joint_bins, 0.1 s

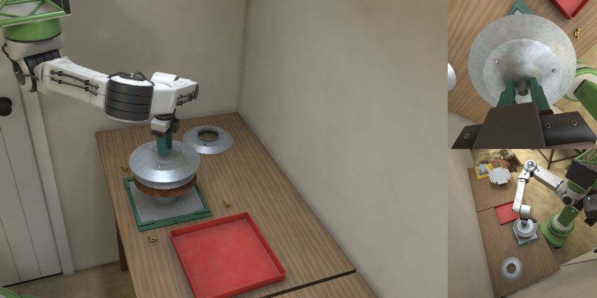R joints 84 100 -110 124 -92 68 -84, 625 -151 206, 0 0 -100, -85 -53 0, 30. Torso joints 557. Base. Camera 5 -1142 1044, 54 61 -58, 78 -63 6

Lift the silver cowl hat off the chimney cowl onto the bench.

128 128 128 128 128 128 128 81 128 128 128 128
